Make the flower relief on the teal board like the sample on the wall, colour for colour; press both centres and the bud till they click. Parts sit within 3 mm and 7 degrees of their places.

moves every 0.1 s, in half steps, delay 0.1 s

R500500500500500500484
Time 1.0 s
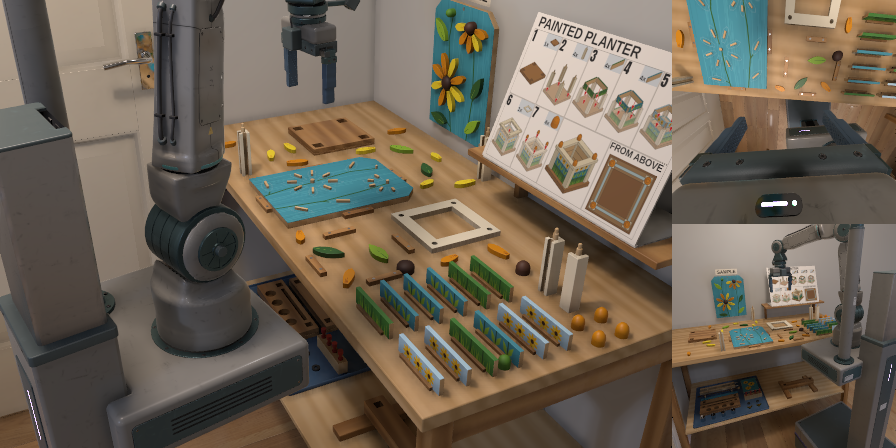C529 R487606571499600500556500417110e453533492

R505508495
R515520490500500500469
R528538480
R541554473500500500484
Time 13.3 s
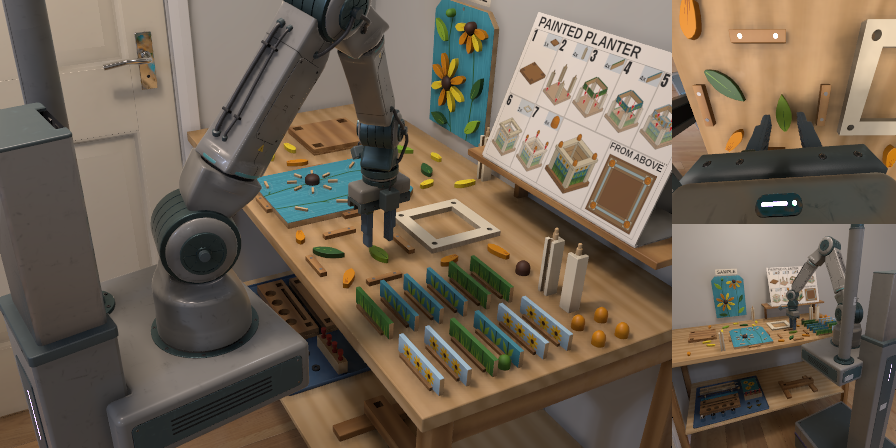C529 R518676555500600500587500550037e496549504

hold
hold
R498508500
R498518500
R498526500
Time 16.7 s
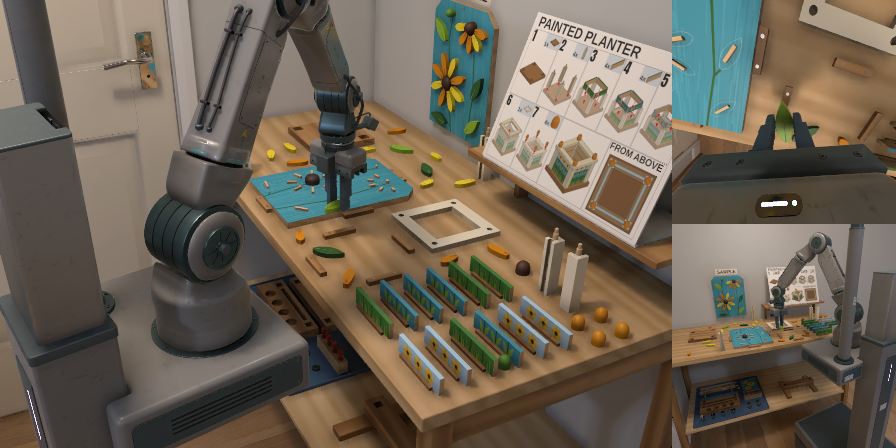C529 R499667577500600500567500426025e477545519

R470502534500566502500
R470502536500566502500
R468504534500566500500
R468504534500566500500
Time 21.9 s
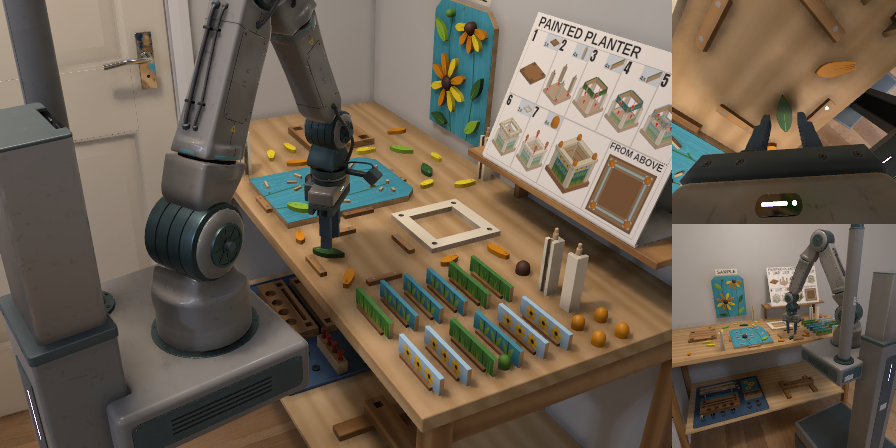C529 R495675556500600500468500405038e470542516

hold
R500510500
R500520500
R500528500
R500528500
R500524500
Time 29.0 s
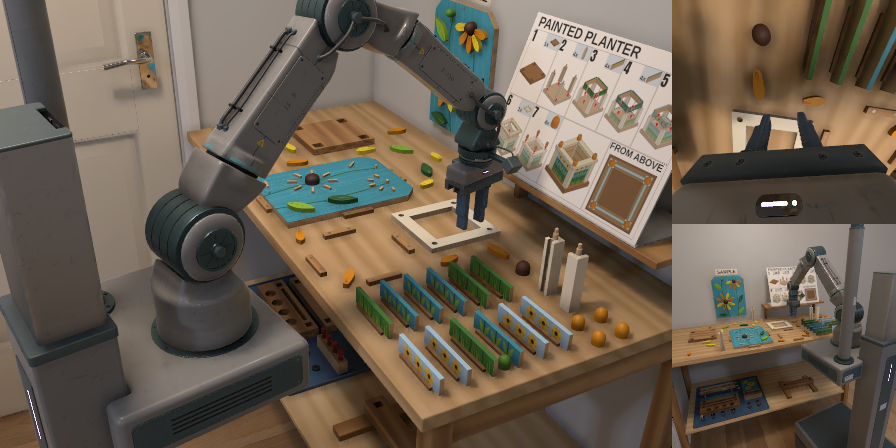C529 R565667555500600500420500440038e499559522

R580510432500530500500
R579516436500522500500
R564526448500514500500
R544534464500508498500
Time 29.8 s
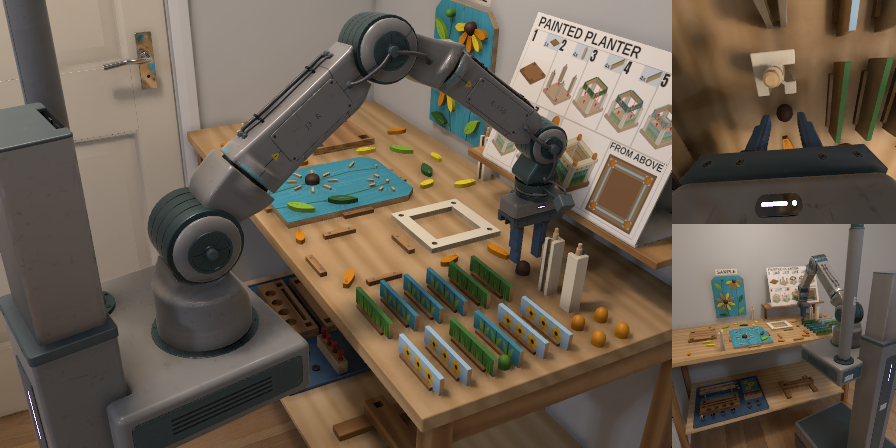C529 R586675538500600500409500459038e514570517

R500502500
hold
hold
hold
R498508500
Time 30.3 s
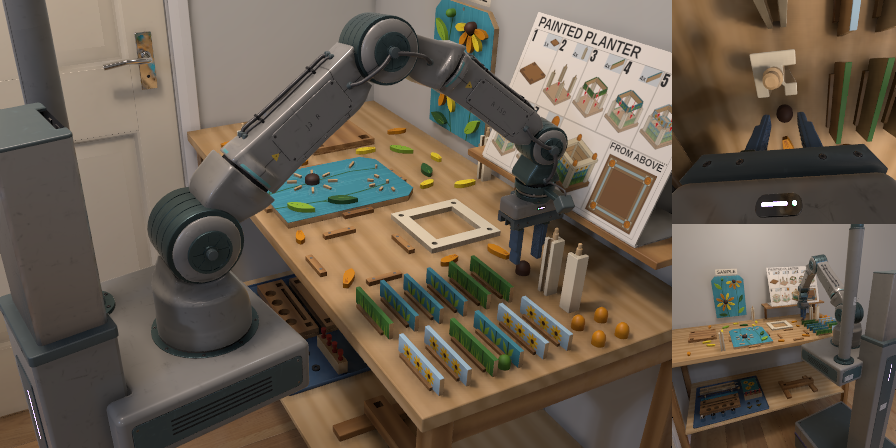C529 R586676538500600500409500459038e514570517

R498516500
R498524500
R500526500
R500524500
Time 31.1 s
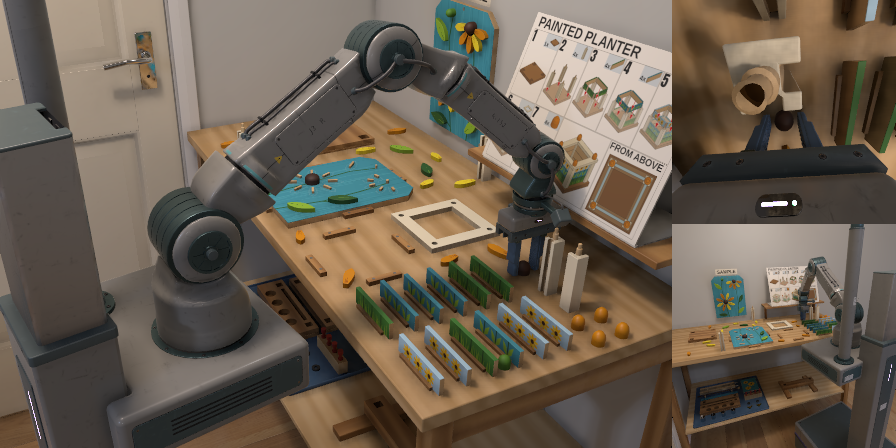C529 R585682538500600500409500459038e516573518

R500500498500500500462
hold
hold
hold
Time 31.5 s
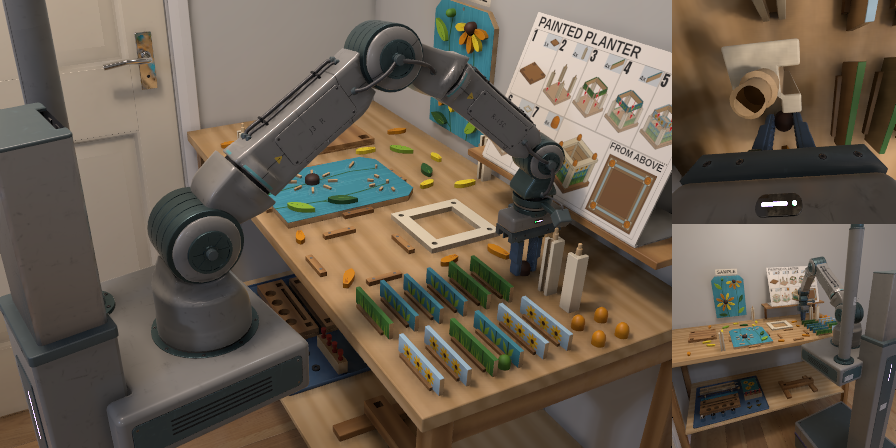C529 R585682538500600500409500459026e516573518

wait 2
R500482500
R498464502
R492442513500498500500
R482434530500492500500
R466440554500480500500
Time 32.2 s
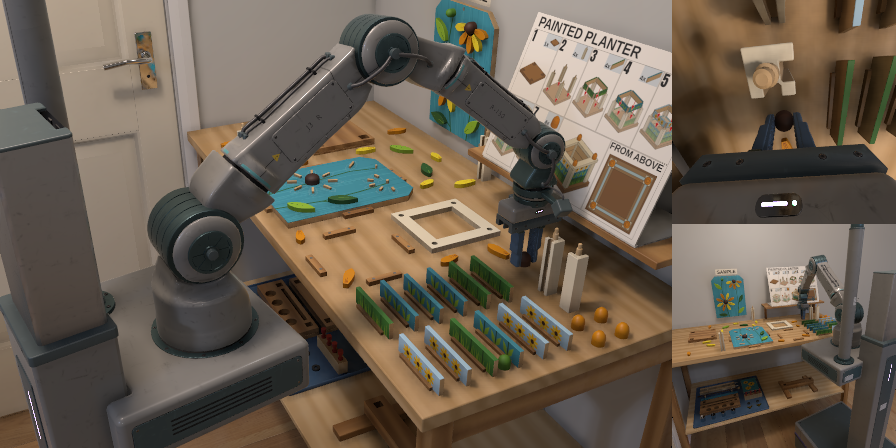C529 R585676539500600500409500459026e513570518

R453456576500466500500
R446476589500454500500
R443490594498446500500
R443498594500442500500
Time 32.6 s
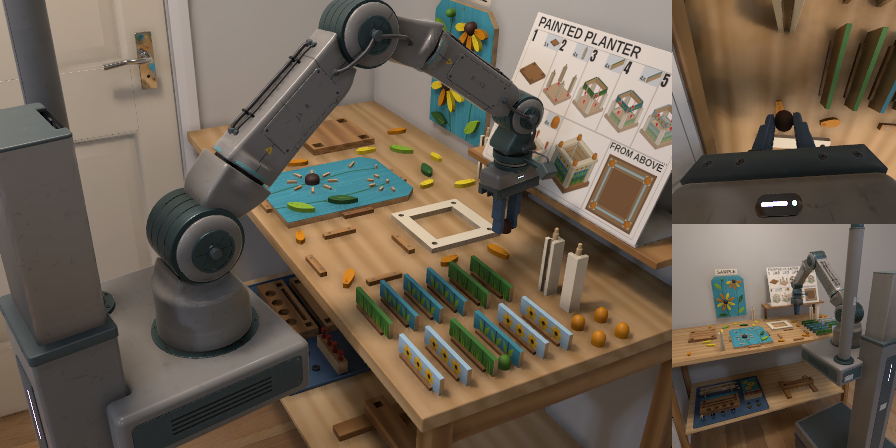C529 R576666553500600500420500440026e506565521

R443502594500440500500
R443502594500440500500
R443504594500440500500
R443502596500440500500
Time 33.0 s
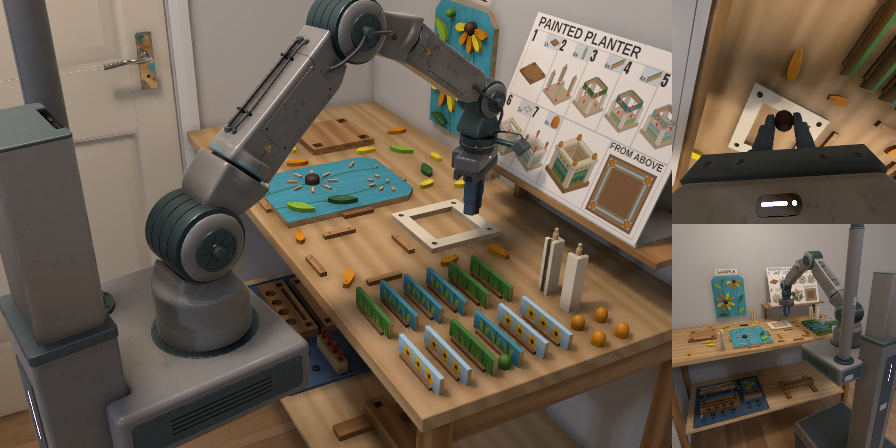C529 R564666572500600500452500413026e502565527

R443502594500440500500
R441502594500440500500
R441502594500440500500
R443502594500440500500
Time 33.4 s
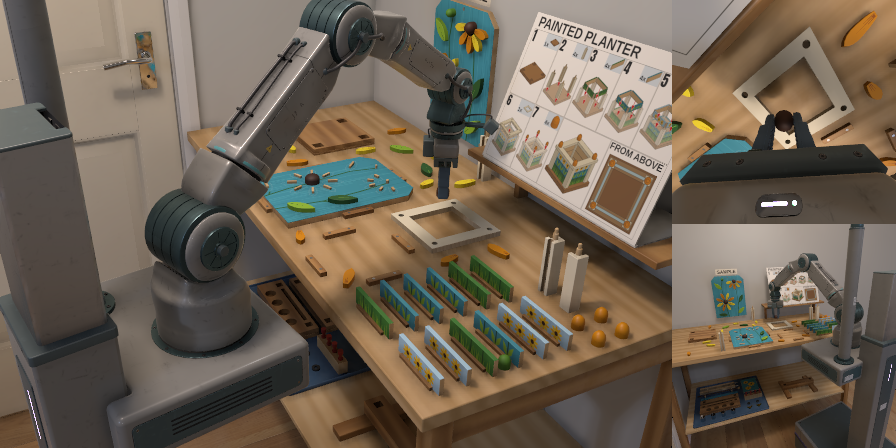C529 R553667591500600500493500400026e499568534

R443502592500440500500
R443504592500442500500
R443504594500448500500
R446510589500460500500
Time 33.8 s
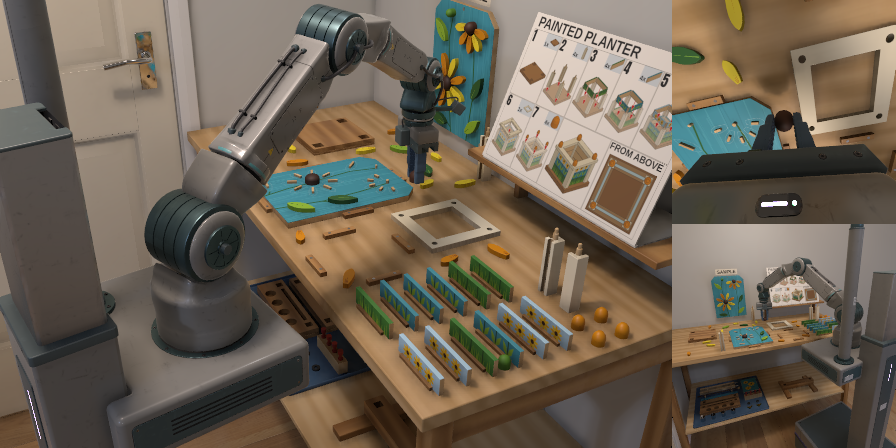C529 R541667610500600500535500406026e496574543

R449516581502470500500
R461524561502482500500
R475530541
R490526519500498500500
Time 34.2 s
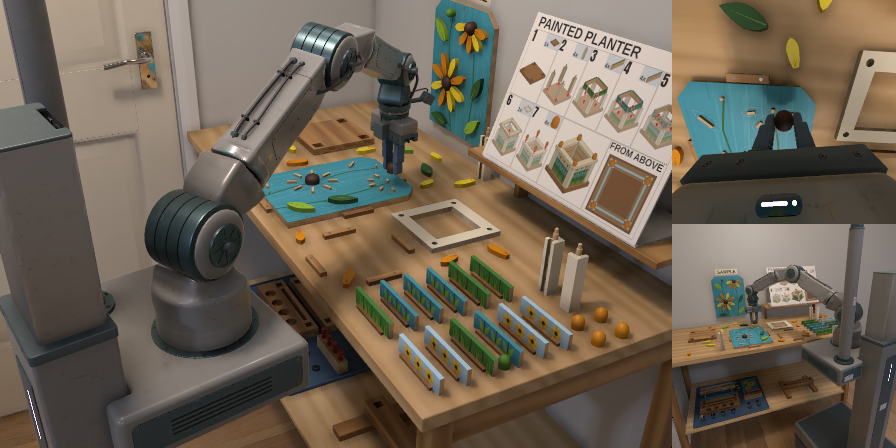C529 R530671627500600500555500417026e493584552

R497516506
hold
hold
hold
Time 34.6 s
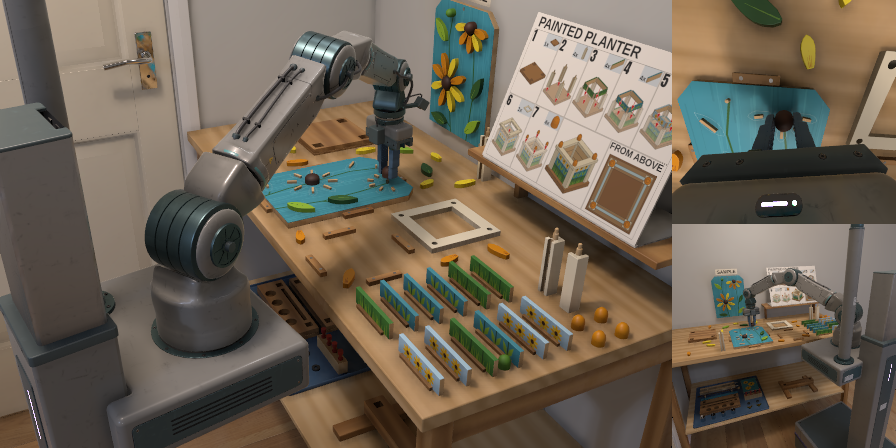C529 R529674629500600500556500417026e493587554

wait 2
R498506500
R498512500
R498516500
R500514500
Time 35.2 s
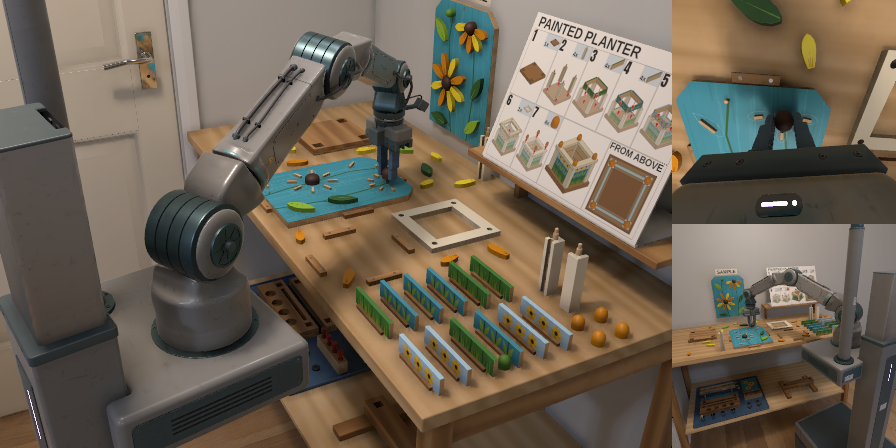C529 R529675629500600500556500417026e493588554

R500516500
R500520500
R500524500
R500518500
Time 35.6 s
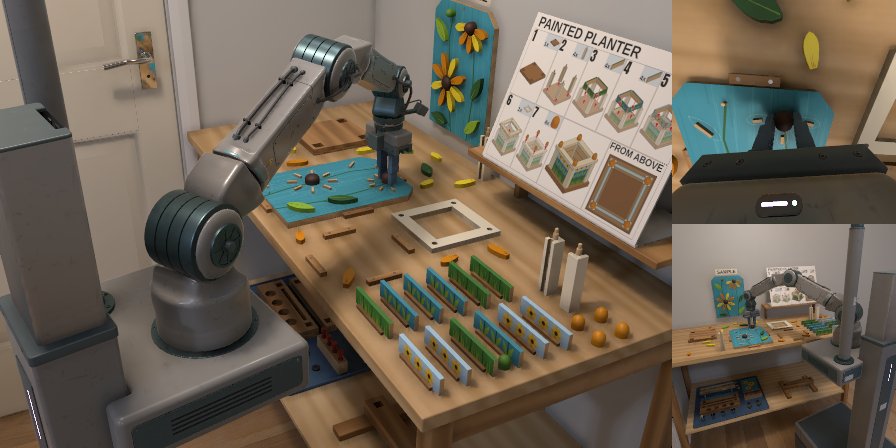C529 R529679629500600500556500417026e493589555

R500520500
R500522500
hold
hold
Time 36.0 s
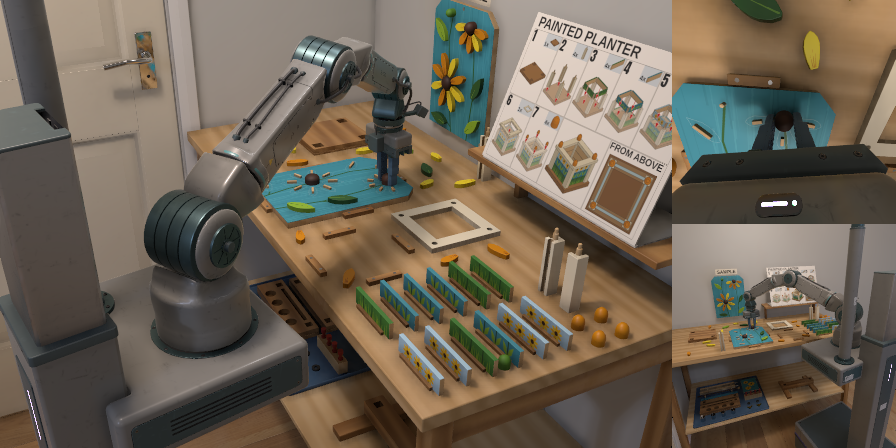C529 R529679629501600501556500417026e493589555

R500522500
hold
hold
hold
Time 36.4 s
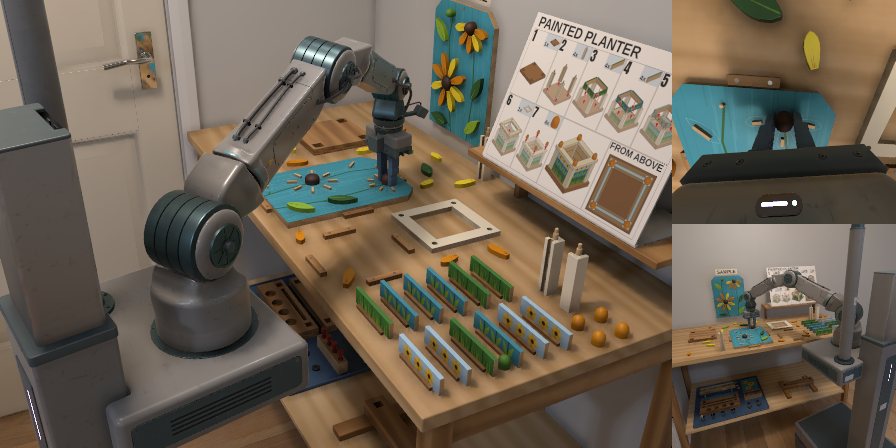C529 R529679629501600501556500417026e493590555

R498508498
R498496498
R498494498
hold
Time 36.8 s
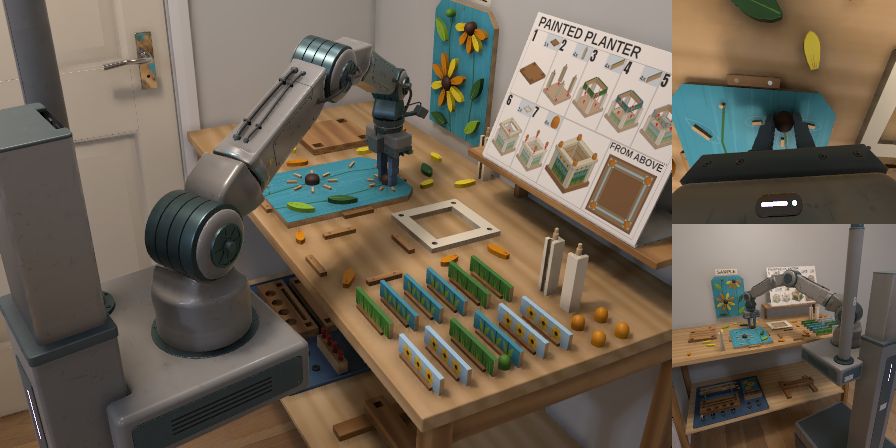C529 R529679629501600500556500417026e493589555

R500494500
hold
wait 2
R500500500
R500502500500500502510
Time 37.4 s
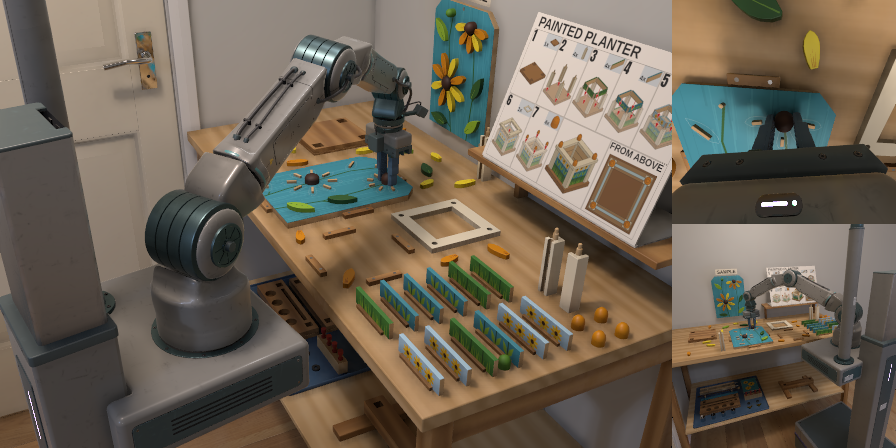C529 R529679629500600500556500417026e493589555

R500502500500500502507
R500500500500500500500
hold
R500498498
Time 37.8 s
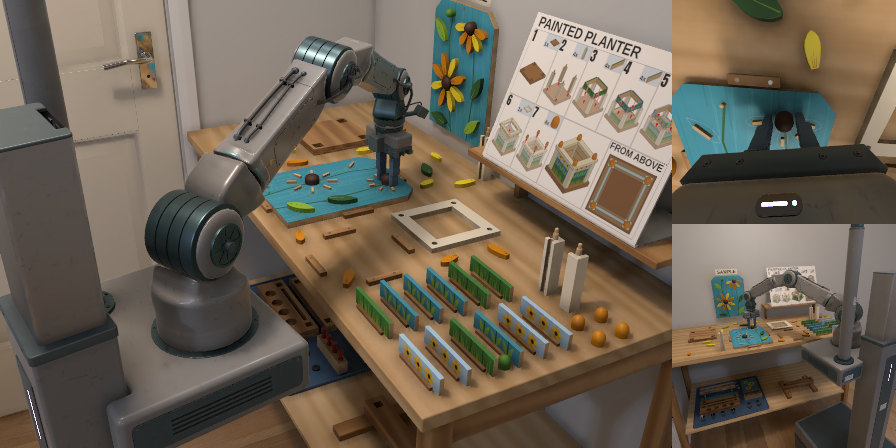C529 R529679629500600500556500417033e493590555

R500484498e505492493
R498466496
R486450482500496500500
R469442461500488500500
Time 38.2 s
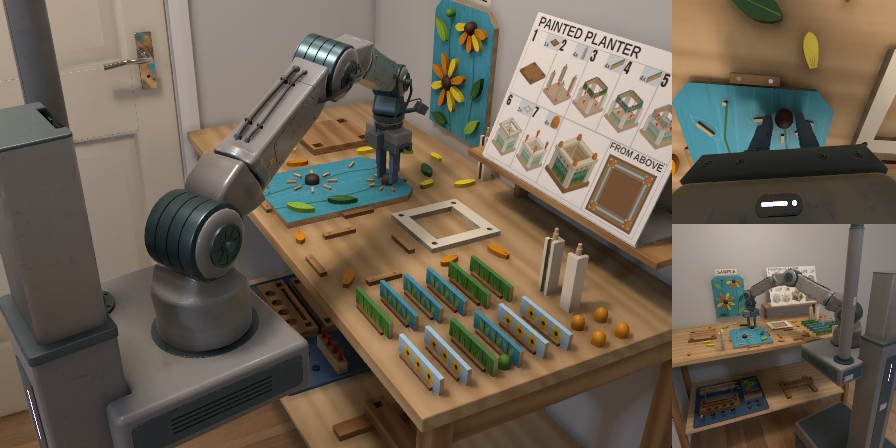C529 R529676629500600500556500417033e494588554

R450450438500474500500
R438470421500462500500
R431488412498454500500
R429496410498450500500
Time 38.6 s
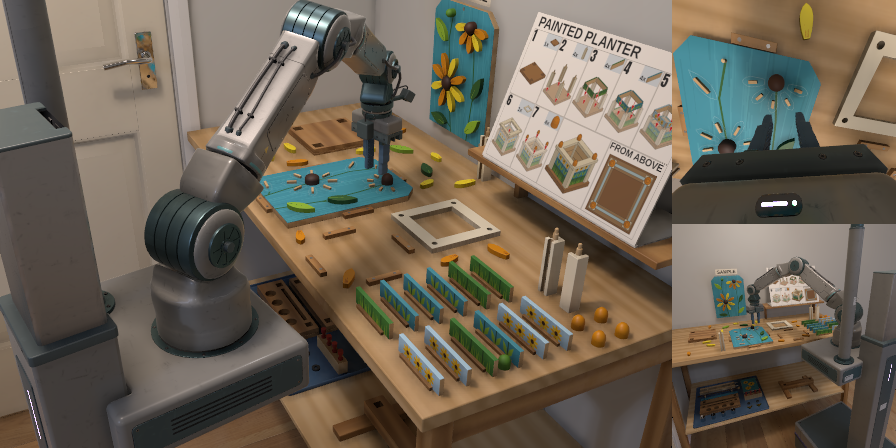C529 R520667618500600500569500427033e490570544

R429502410498448500500
R431504410500446500497
R431502410500448500500
R429502410498448500500
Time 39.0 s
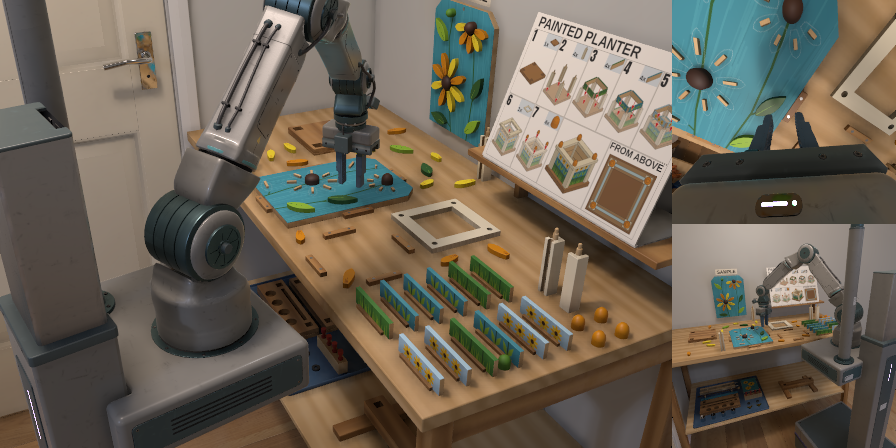C529 R505667599501600500590500457030e485556531

R429504410498448500500
R431506412498448502500
R433512413498456502500
R440522423498466500500
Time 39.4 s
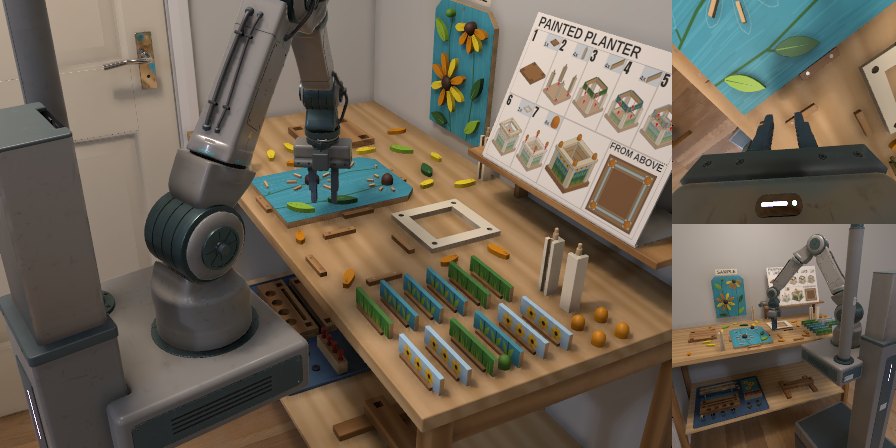C529 R491668581500600500600500493030e479547520

R455532443500480500500
R472536465500490500500
R488528483
R495518495
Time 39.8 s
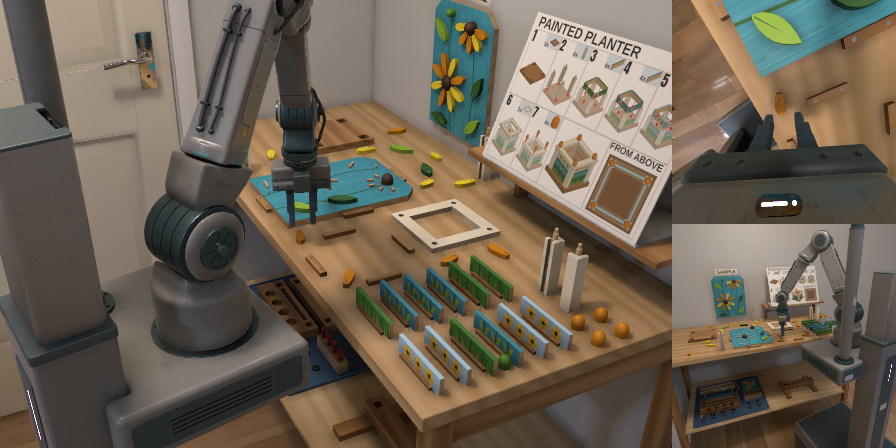C529 R482673568500600501600500510030e476544516

R500508500
hold
hold
hold
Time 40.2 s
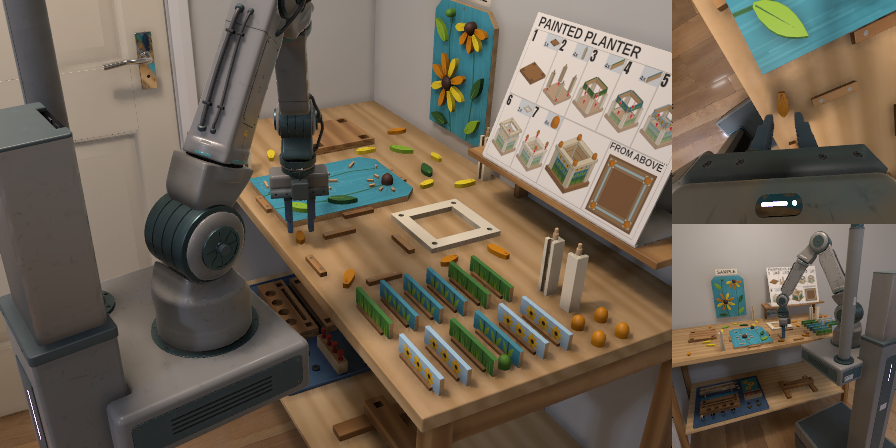C529 R481676568500600500600500510030e476545518

hold
R500508500
R498518502
R498528502
R500528502
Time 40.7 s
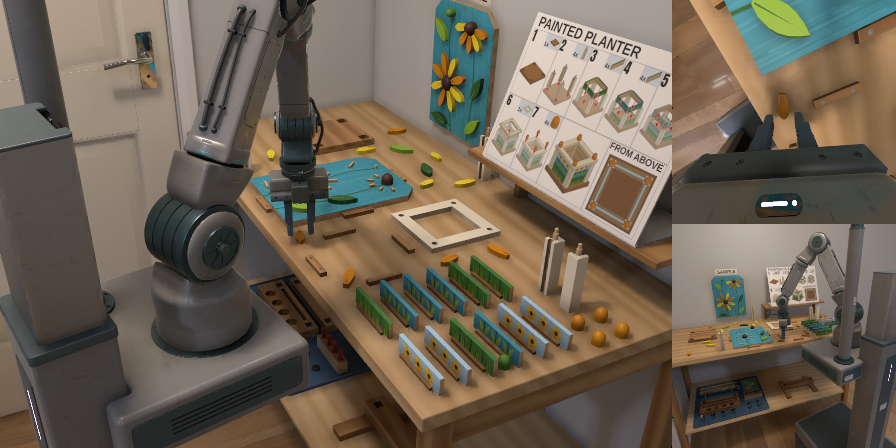C529 R481678568500600500600500510030e477545519

R500524500
R500516500
R500508500
hold
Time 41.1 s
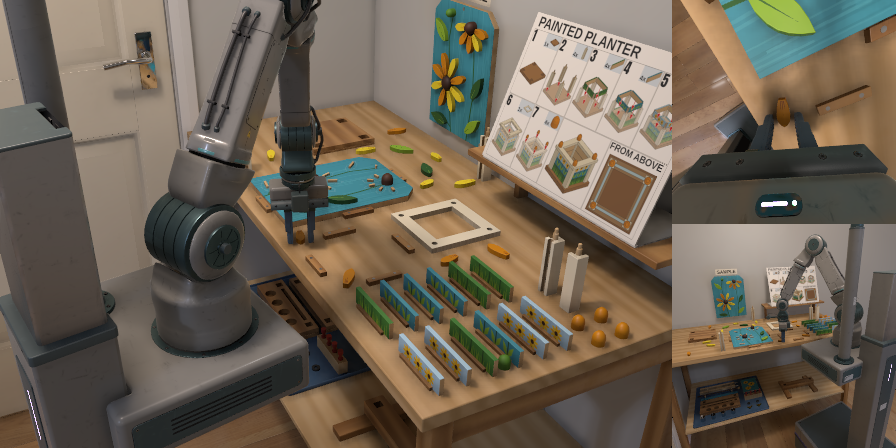C529 R481682568500600500600500510030e478548523

R500500498
R500500498500500500470
hold
hold
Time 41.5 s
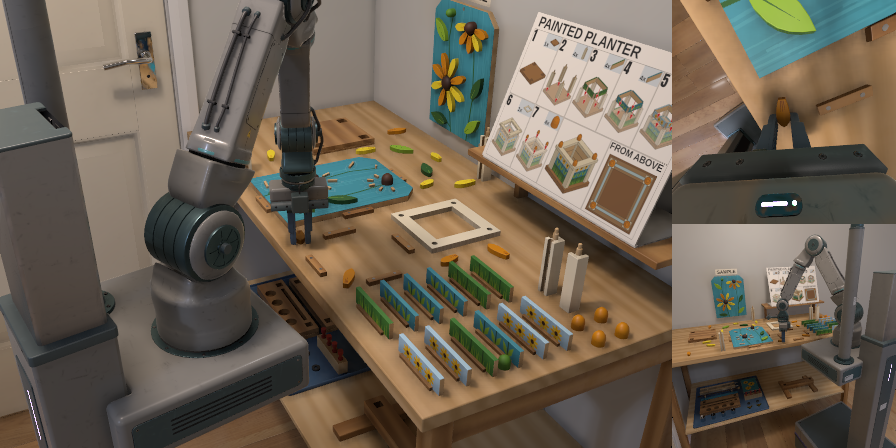C529 R481683568500600500600500510018e478548523

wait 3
R500482500
R502462504500502500500
R510440515500508500500
R520430532500518502500
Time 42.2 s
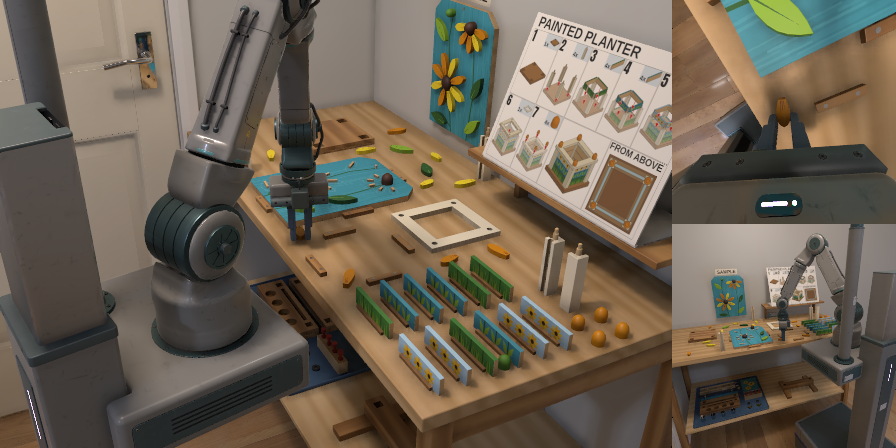C529 R481679568500600500600500509018e477546521

R539440558500536502500
R554458578500554500500e519516522
R562480593498566500500e526532547
R564494597500568500500
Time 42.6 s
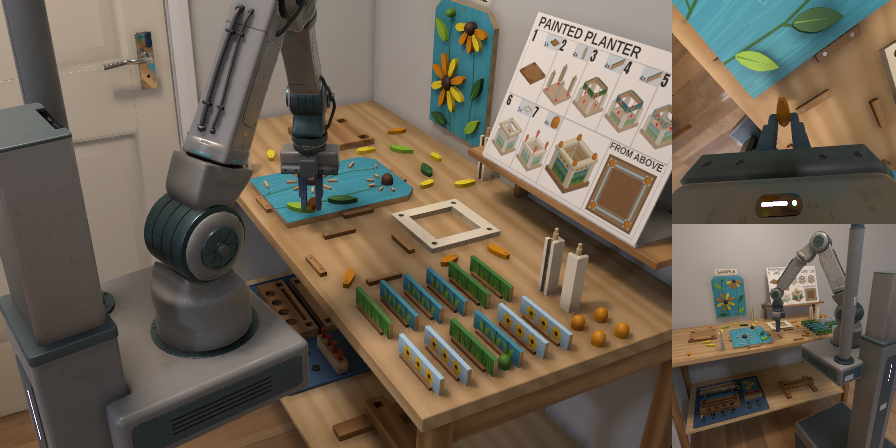C529 R488667579500600500599500486018e477545519

R564502597502568500500
R564504597502570500500
R564506597500570500500
R564508595500568500500
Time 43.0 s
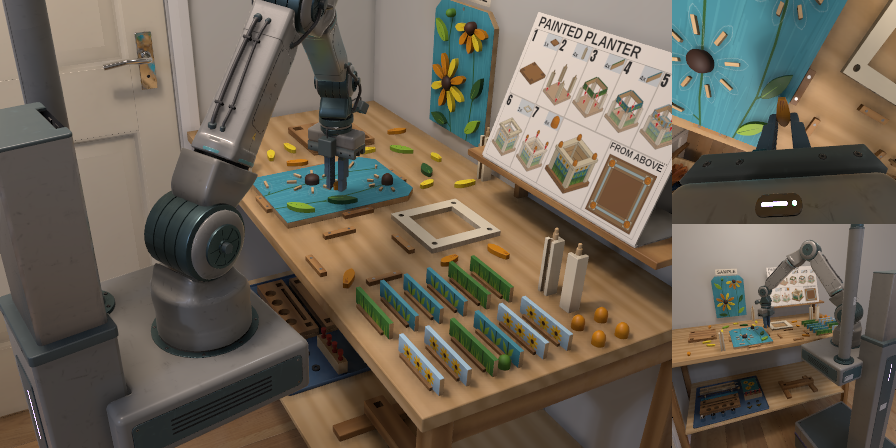C529 R501667599499600500580500441018e482555532

R561512591502560498500
R557518584502550498500
R542526565502532500500
R529532543502516500500
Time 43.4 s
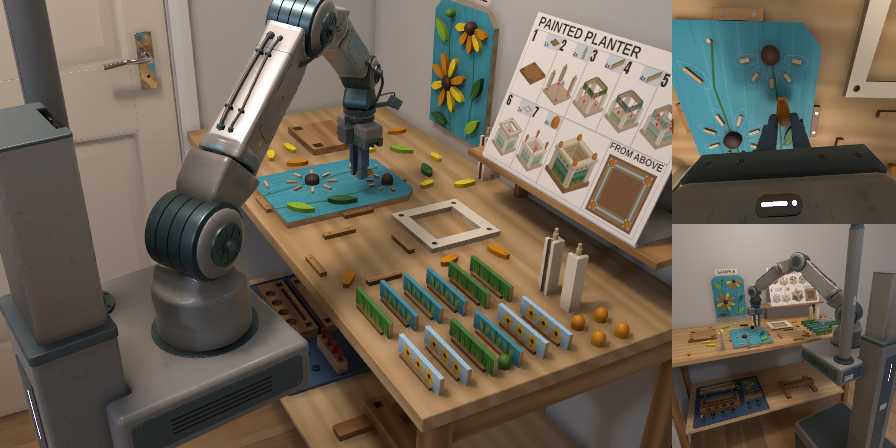C529 R513669618500600499548500412018e485569546

R515526520
R505518507
hold
hold
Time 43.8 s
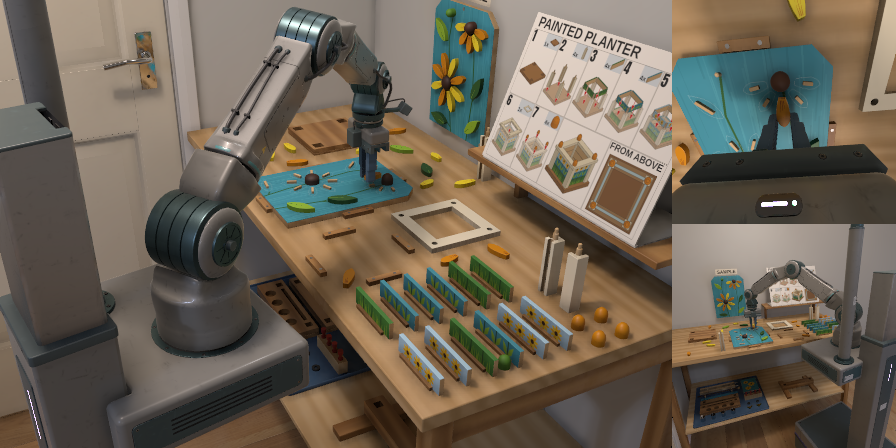C529 R517674624500600500542500409018e487577551

hold
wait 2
R498506498
R498512498
R498516500
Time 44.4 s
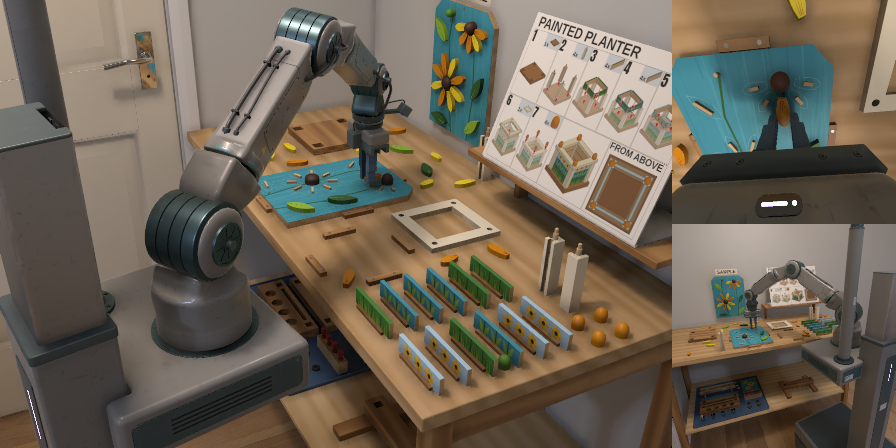C529 R517675624500600500542500409018e487577551

R500514500
R500514500
R500514500
hold
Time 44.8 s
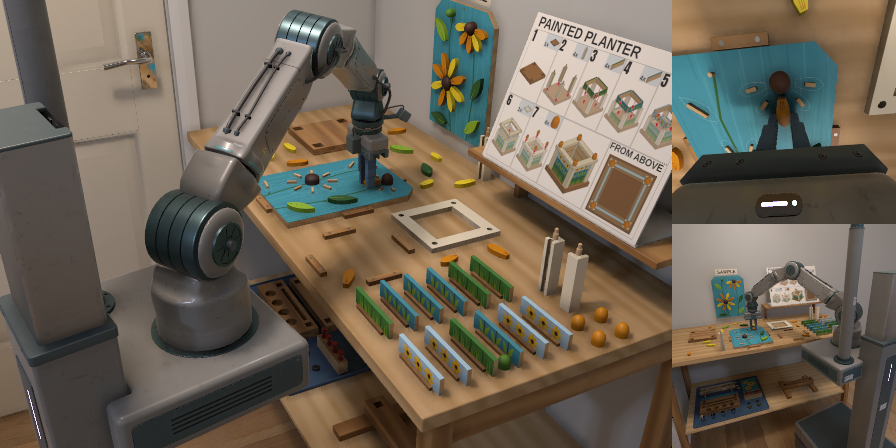C529 R517678624500600500542500409018e487578552

hold
hold
R500502498500500500510
R500502498500500500505
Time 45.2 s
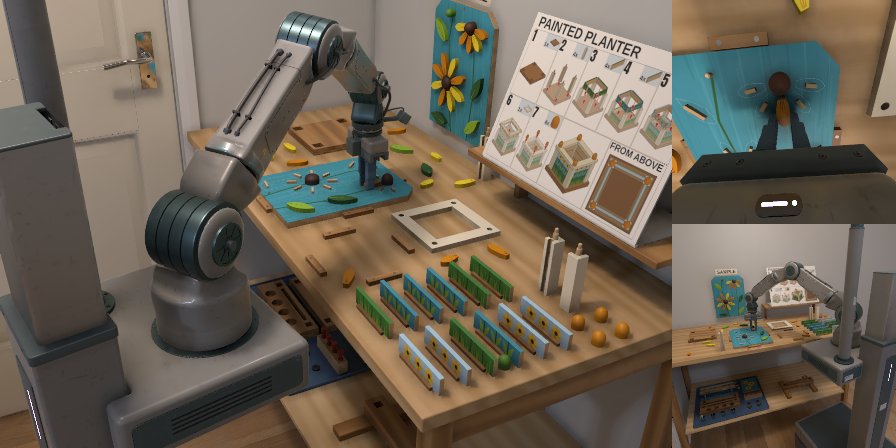C529 R517679624500600500542500409018e488578552

hold
hold
R500490500
R500474500
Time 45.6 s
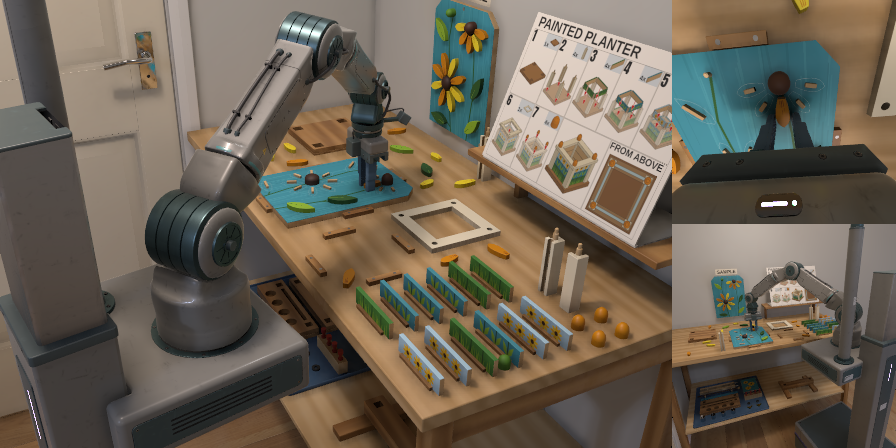C529 R517679623500600500542500409023e488578552

R498450496
R492428485
R484414468
R473414445
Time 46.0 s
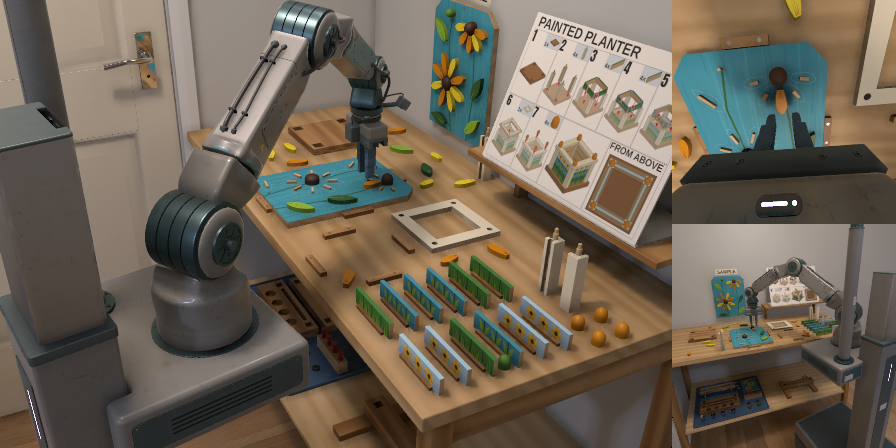C529 R516668622500600500542500409023e486573549

R465424426
R457438413
R452448405
R452456403
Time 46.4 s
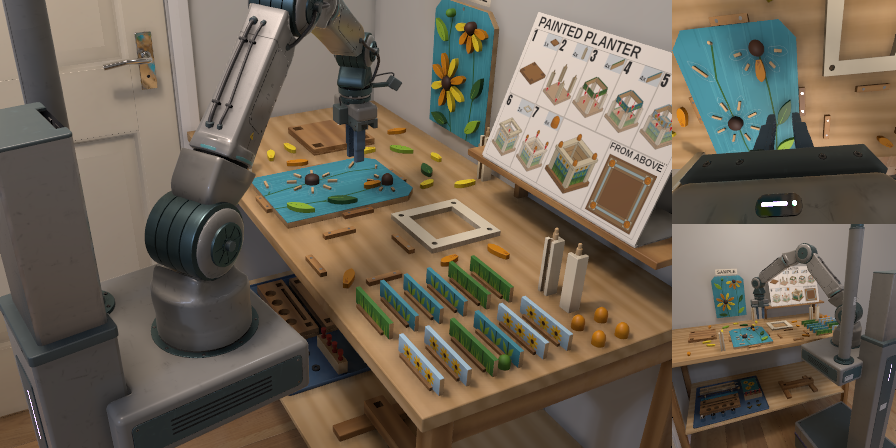C529 R508654606500600501542501409023e480556535

R454458403
R456462407
R460466418
R466474434
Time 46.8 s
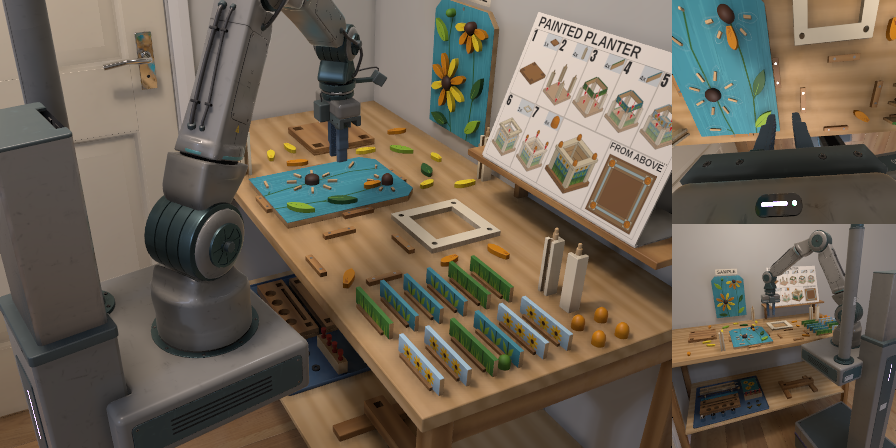C529 R499645587500600501542501409023e471543518

R478482454
R489490475
R495496489
R498500496
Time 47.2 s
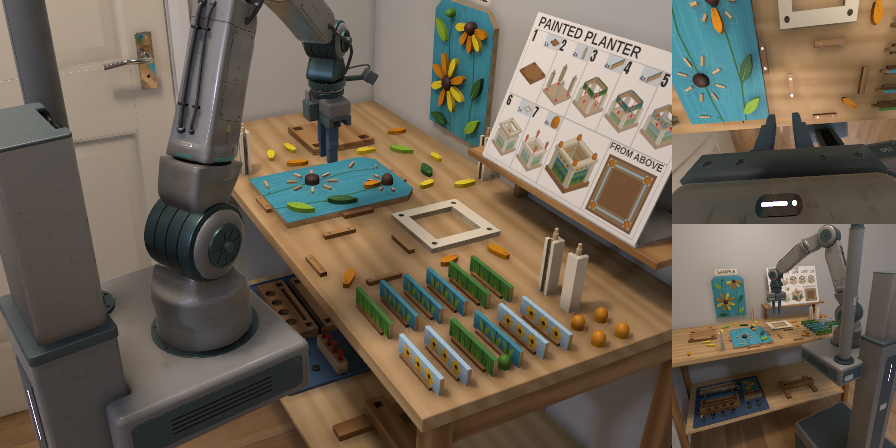C529 R495642579500600501542501409023e465538509

hold
hold
hold
B500500502
B500500507
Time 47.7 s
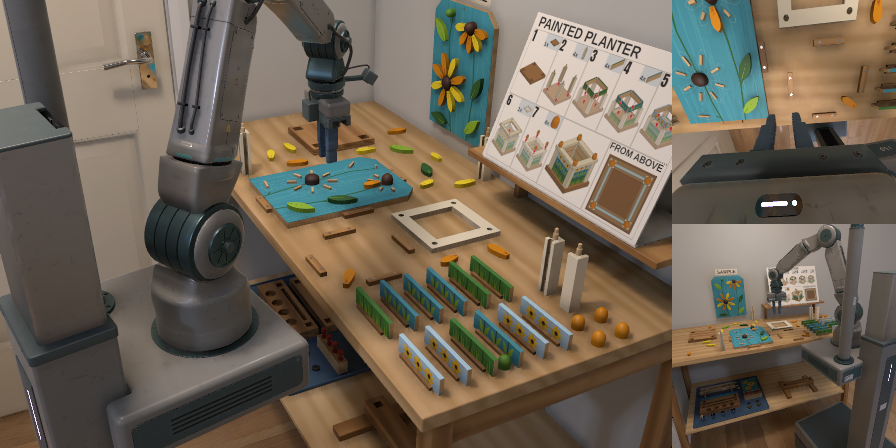C529 R495642578500600500542500409023e465538509

B500500516
B500500526
R498500500 B500500535
B500500542
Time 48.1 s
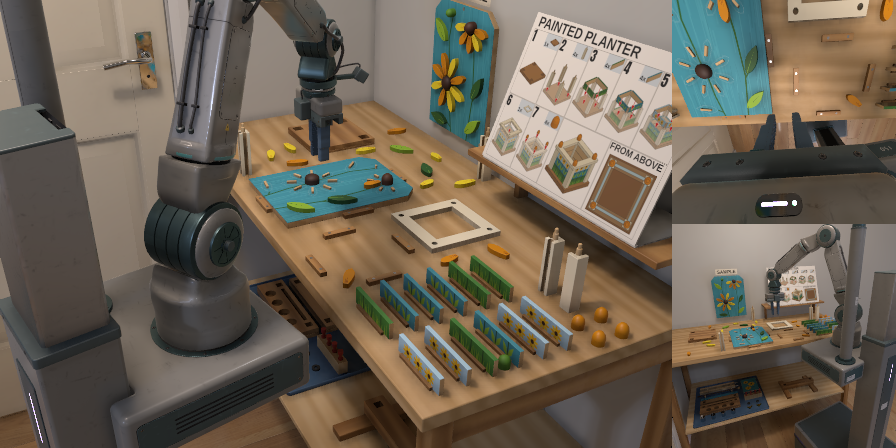C529 R490642581500600500546500411023e463538510

B500500549
B500500556
R498500500 B500500562
B500500568
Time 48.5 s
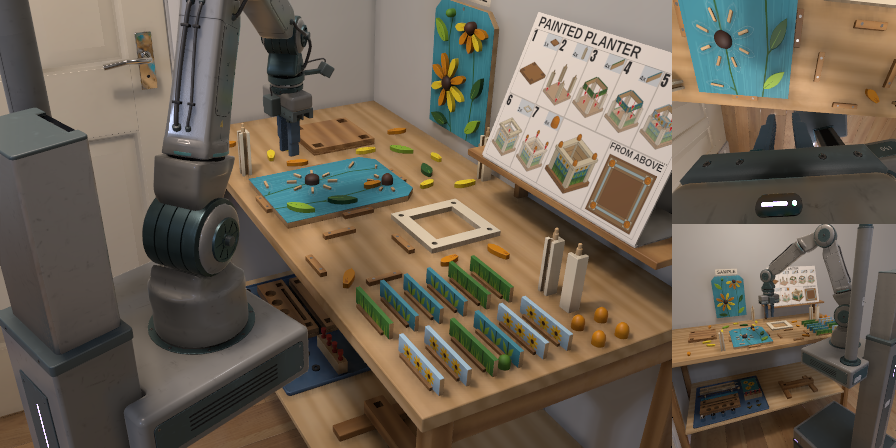C529 R473642588500600500558500419023e458538514

B500500574
B500500579
B500500583
B500500586
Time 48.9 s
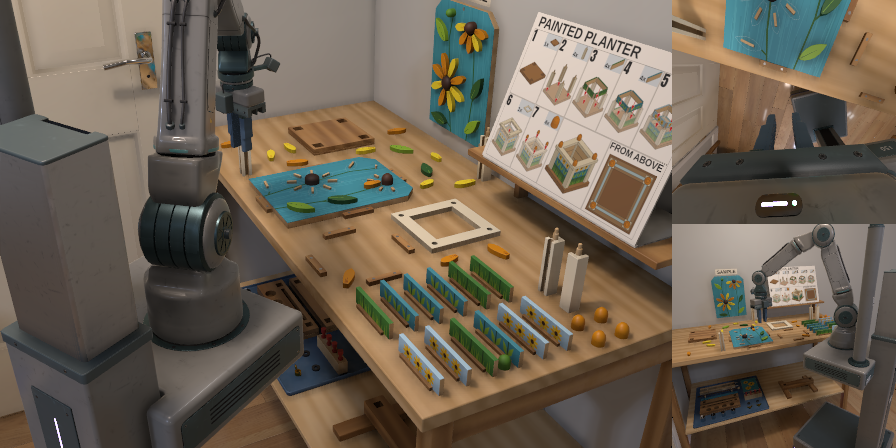C529 R448642594500600500574500433023e449538517

B500500588
B500500589
B500500590
B500500590
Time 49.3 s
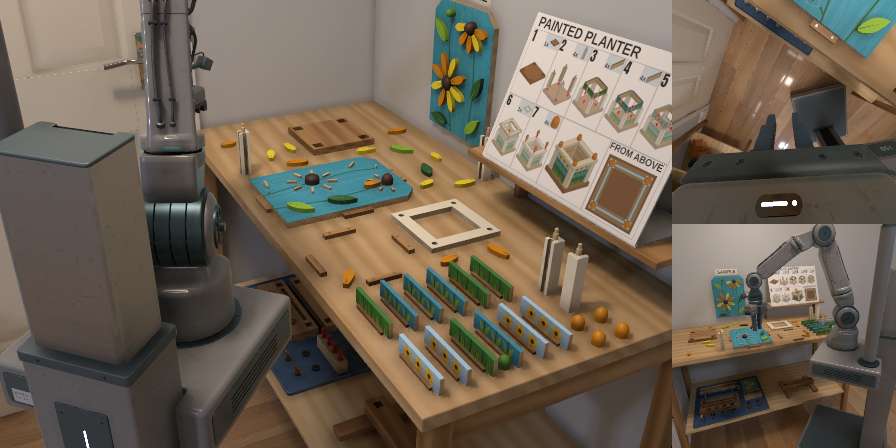C529 R418642593500600500588500453023e438538520

B500500589
B500500586
B500500583
B500500579
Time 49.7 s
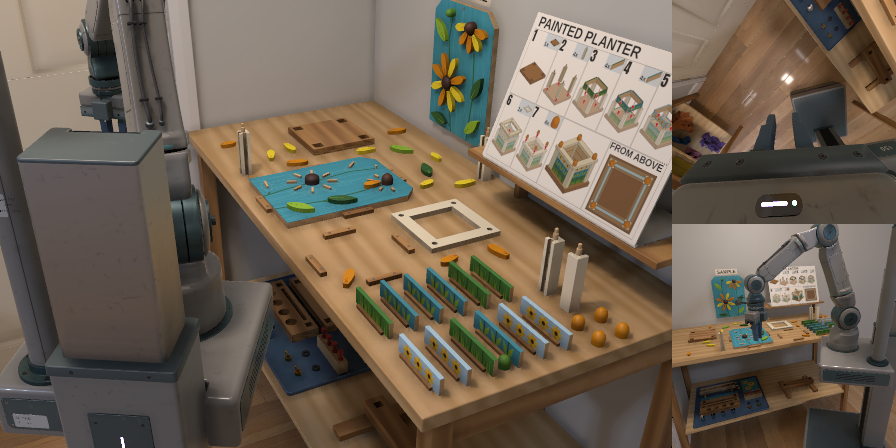C529 R389642585500600500597500476023e426538519

B500500574
B500500569
B500500563
B500500557
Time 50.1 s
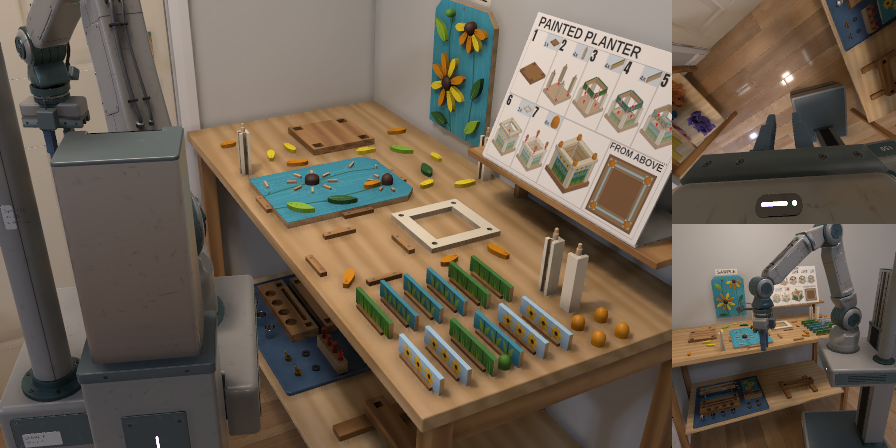C529 R367642574500600500600500497023e416538516

B500500549
B500500541
B500500533
R502500502 B500500525
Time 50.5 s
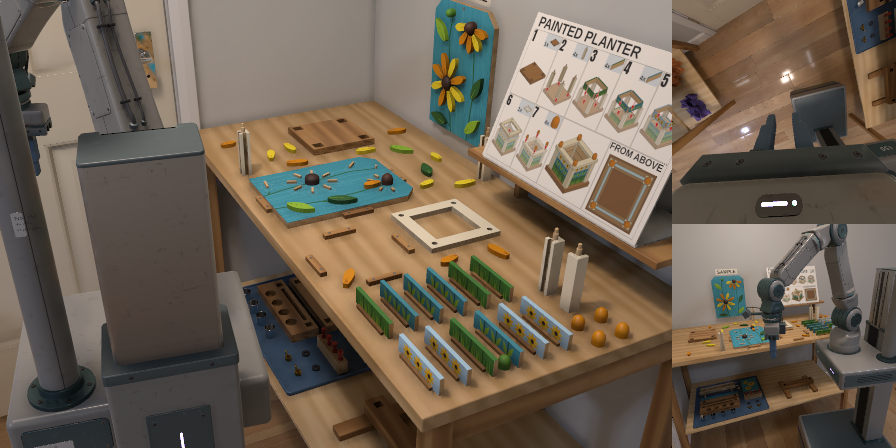C529 R354642563500600500599500510023e410538513

B500500516
R502500502 B500500507
B504500501
B513500499
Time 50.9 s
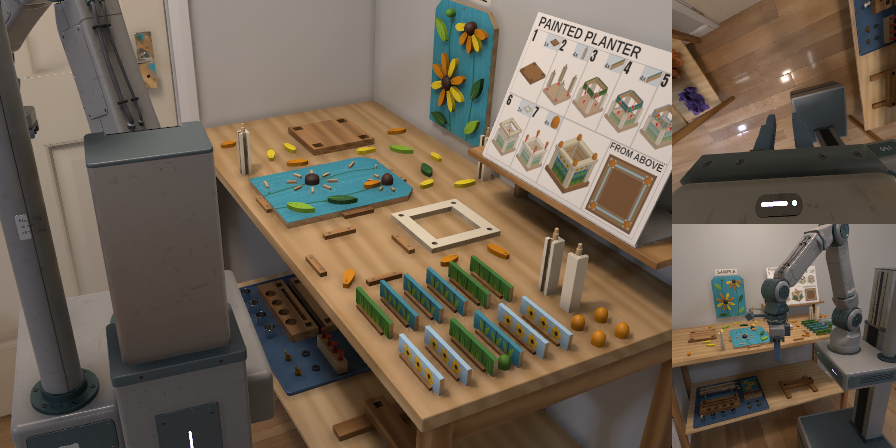C529 R350642560500600500599500514023e408538512

B526500499
B538500499
B547500499
R500500502 B555500500
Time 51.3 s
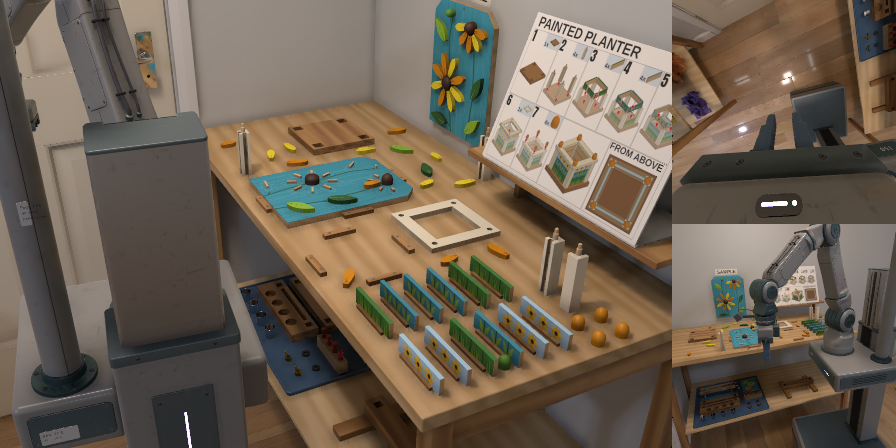C529 R347642571500600500599500514023e405538520

B562500500
B568500500
B571500499
B571500499
